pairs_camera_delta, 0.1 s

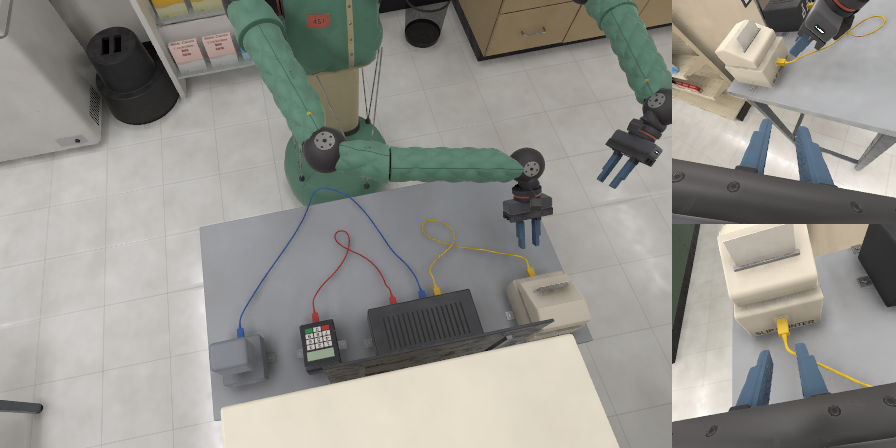R 508 48 1203, 17 93 32, -98 20 -4, 27. L 705 -113 1180, -47 83 31, -37 -50 78, 28. Base. Camera 2096, -5 -42 -91

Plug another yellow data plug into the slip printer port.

R: position x=-8 y=-44 z=-11 rotation rx=+0.2 ry=-0.1 rz=+0.1 | L: position x=+0 y=+0 z=+0 | base forward=+0 left=+0 turn_left=+0.0
